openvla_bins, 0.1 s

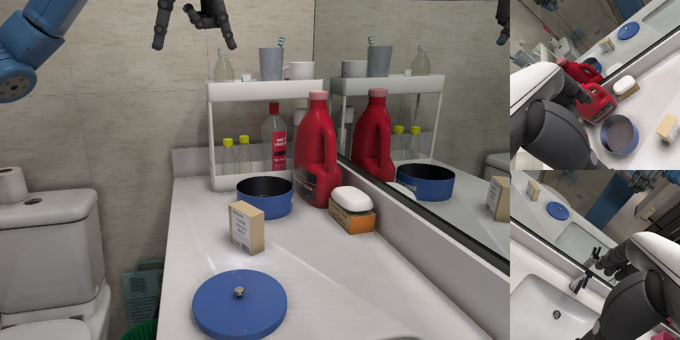R 54 -141 186, 2 95 32, 98 -8 17, 136, tips 21 -15 175, 30 148 177, 6 149 178, -18 150 173, -40 147 146. L -127 -280 715, 2 94 33, -98 8 -18, 97, tips 21 16 175, 22 -143 178, 9 -62 113, -15 -57 99, -31 -53 97. Camera 1226, -2 -94 -33

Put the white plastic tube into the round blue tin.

128 128 128 128 128 128 255 128 128 128 128 128 128 128 128 128 128 128 128 128 128 128 128 128 128 128 128 128 182 128 128 128 128 130 129 128 128 126 128 127 126 128 127 125
